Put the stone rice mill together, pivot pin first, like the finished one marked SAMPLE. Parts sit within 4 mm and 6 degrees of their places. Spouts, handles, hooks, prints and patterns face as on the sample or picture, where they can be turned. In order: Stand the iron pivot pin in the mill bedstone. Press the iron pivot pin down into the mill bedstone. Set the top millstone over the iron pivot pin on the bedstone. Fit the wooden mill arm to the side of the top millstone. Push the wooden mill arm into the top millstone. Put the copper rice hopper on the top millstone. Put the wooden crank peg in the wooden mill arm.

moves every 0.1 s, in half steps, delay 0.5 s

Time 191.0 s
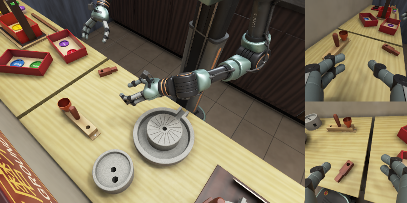C554 R434636447475563426409512540099t500441646i512556647m488556647e486573556 L483634364416548525529500596044t500532646i512471647m488471647e600610390

R589564536508540467500t500509500i500488500m500488500 L512436455499508497500
R587562536508540469500t500509500i500495500m500495500 L512438455498510499500
R587562536508538469500t500510500i500496500m500496500 L510438455498510499500
R586562533510538469500t500512500 L509438457501508498500
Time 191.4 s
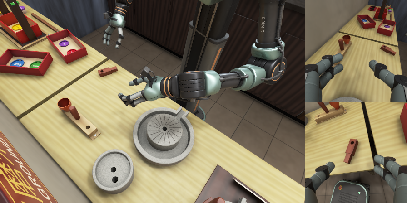C554 R454650455470574439431528567075t500449646i512541647m488541647e510581554 L486621354419551531536500593050t500534646i512467647m488467647e603605371

R587566536510538468500t500503499i500495499m500495499 L509436457501508498500
R584564534508538469500t500513497i500487497m500487497 L509438457499508497500
R585564535508540467500t500504499i500497499m500497499 L509436457497510497500
R585562535508540469500t500514497i500493498m500493498 L509436459499510497500
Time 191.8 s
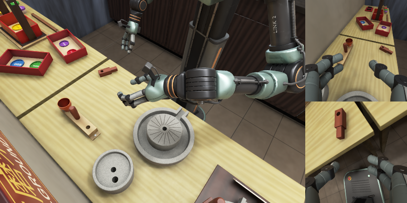C554 R472664462473583452460536584053t500460646i512530647m488530647e537584544 L488608344422552535542501591050t500534646i512467647m488467647e606595352

R585562535510538469500t500498501i500506501m500506501 L509436459499510497500
R583564536510538469500 L509438459499508497500
R583564536508538467500 L509440459499508497500
R585566537508540467500t500497501i500503501m500503501 L507444463499508497500
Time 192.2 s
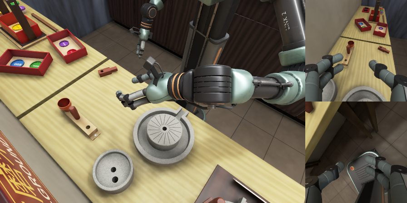C554 R488676469479590462489536593039t500469645i512525646m488525646e553582534 L490597336425554539546500589050t500534646i512467647m488467647e607583338

R585564537508540469500 L508452469499508497500
R585564537508540469500 L505464478
R583562536508538469500 L502478488500502500500
R573556533508534473500 L501490496
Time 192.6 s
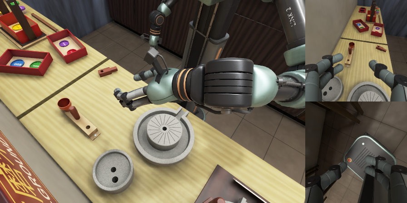C554 R508690477492596473526528592036t500473645i512526646m488526646e560580527 L492583326429556544553500585050t500534646i512467647m488467647e603576330

R564548528507528477500
R544534520505520483500 L499498502
R527522513504512489500
R512510508502506494500
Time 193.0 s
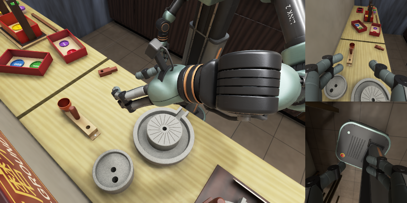C554 R524702483505597478553516584040t500471646i512528647m488528647e560582524 L493574320432557546556500583050t500534646i512467647m488467647e598573326

hold
hold
hold
hold
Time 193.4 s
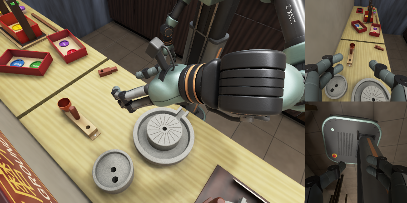C554 R538712488517597480570502571040t500471646i512528647m488528647e558586522 L494573319432557547556500583050t500534646i512467647m488467647e597573326

L499498504
R496500501 L498498506
L496498505
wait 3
R500502500 L501500503
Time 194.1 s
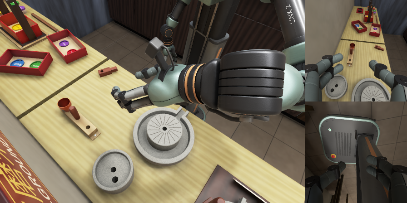C554 R539714489519596481572500569040t500471646i512528647m488528647e557587522 L494573319432557546556500583050t500534646i512467647m488467647e597573326

R500508500e500508500 L501504503e500508500
R499516502e499518502 L499514502e498518499
R499526502e499526502 L499524504e498528499
R499532502e499534502 L499532502e500534500
R500542500e500542500 L501540503e500542500
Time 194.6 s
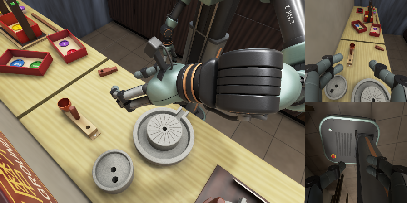C554 R539714489519596481572500569040t500471646i512528647m488528647e557587522 L493573320432557546556500583050t500534646i512467647m488467647e596573326

R500548500e498548499 L499546502e500546500
R501556503e494552498 L499554502e501548503
R499552502e494550498 L499552502e501548503
R499548502e498548499 L499548504e500546500
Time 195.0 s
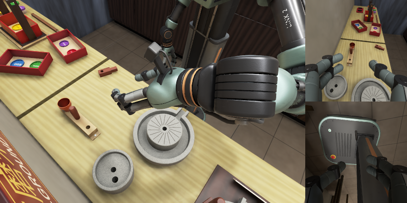C554 R539717489519596481572500569040t500471646i512528647m488528647e557590522 L493576320432557546556500583050t500534646i512467647m488467647e596576326

R500542500e500544500 L499540504e500544500
R501544503e500544500 L501540503e500544500
R499544502e499546502 L501542503e500544500
R499544502e499546502 L499544502e500546500
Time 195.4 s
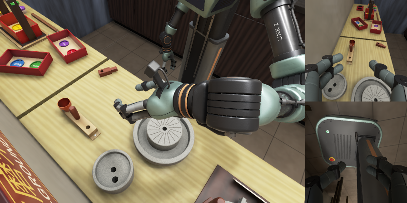C554 R539727489519596481572500569040t500471646i512528647m488528647e556599522 L493586320432557546556500583050t500534646i512467647m488467647e597585327

R500542500e502542501 L499542502e498544499
R502546501e500546500 L499544502e498546499
R502544501e500544500 L499542502e498544499
R499542502e499542502 L499540502e498544499
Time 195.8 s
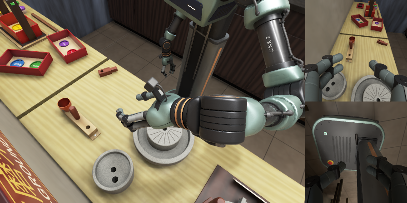C554 R539735489519596481572500569040t500471646i512528647m488528647e556609522 L493595320432557547556500583050t500534646i512467647m488467647e597595327

R499542502e499544502 L499540502e500542500
R499544502e499544502 L501542503e500544500
R500544500e500544500 L501542503e500544500
R500544500e500546500 L499544502e500546500
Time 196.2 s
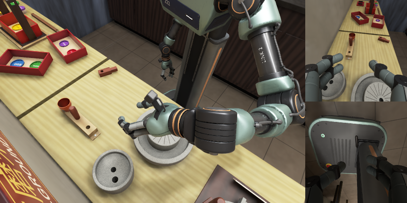C554 R539746489519596481572500569040t500471646i512528647m488528647e556618522 L493605320432557547556500583050t500534646i512467647m488467647e597604327

R500546500e498546499 L499546502e499546502
R499542502e499542502 L499542502e500544500
R499542502e499542502 L499540502e500544500
R499542502e501542503 L499540502e498544499
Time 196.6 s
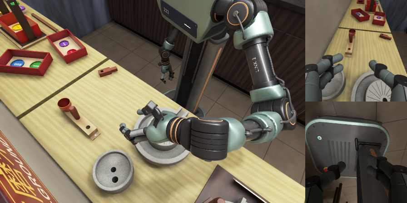C554 R539755489519596481572500569040t500471646i512528647m488528647e556627522 L493614320432557547556500583050t500534646i512467647m488467647e597613327

R500544500e500544500 L499542502e500544500
R500540500e500542500 L499540502e500542500
R500542500e500542500 L501540503e500542500
R500540500e499542502 L501540503e500542500
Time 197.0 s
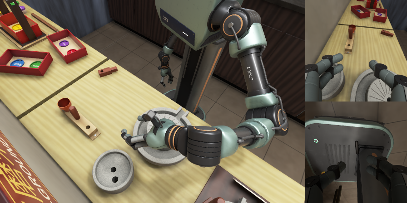C554 R539764489519596481572500569040t500471646i512528647m488528647e556636522 L493624320432557547556500583050t500534646i512467647m488467647e597622327

R501542503e499544502 L499540502e500544500
R501542503e499544502 L499540504e498546499
R499538502e503540503 L499536502e497544497
R500530500e505534504 L499528502e497538497
